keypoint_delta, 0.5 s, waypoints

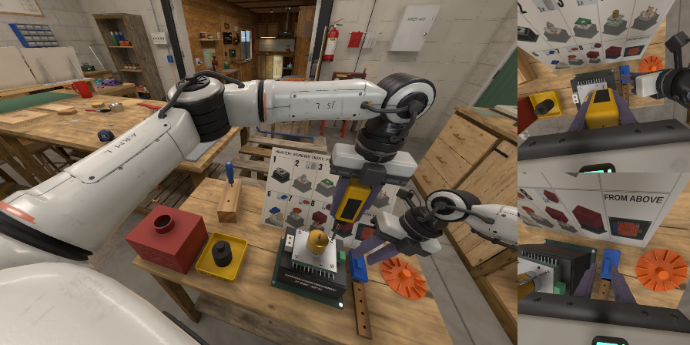R 310 506 251, -28 96 8, 92 29 -28, 34. L 208 328 271, 0 100 1, 96 0 -29, 42. Base. Camera 577, 0 61 79, 100 0 0

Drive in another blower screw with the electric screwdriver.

R500500501502501500502501500 L500511501490501501510501495 B500500501
